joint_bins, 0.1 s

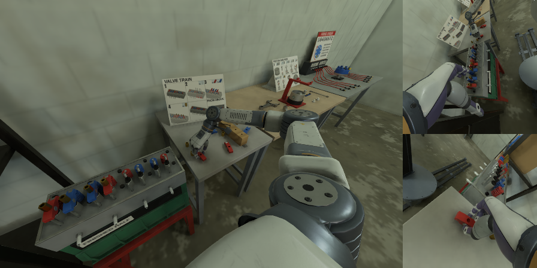R joints 64 71 -76 91 119 -69 -80, 474 -346 20, 0 0 -100, 0 100 0, 10, tips 15 29 124, 16 65 125, 6 43 74, -10 40 66, -21 39 60. L joints 64 63 -20 112 113 -102 -17, 409 285 320, 1 0 -100, -34 94 0, 96, tips 15 12 123, 21 -106 124, 4 -106 125, -13 -107 122, -28 -104 102. Torso joints 629. Base. Head -40 40. Camera 115 -54 550, 59 -49 -65, -64 -77 0

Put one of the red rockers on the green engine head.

128 128 128 128 128 128 128 24 128 129 128 128 128 128 128 128 128 128 128 128 128 128 128 128 128 128 128 128 128 128 255 128 128 128 128 128 128 128 128 128 128 128 128 128 128 128 128 128 128 128 128 128
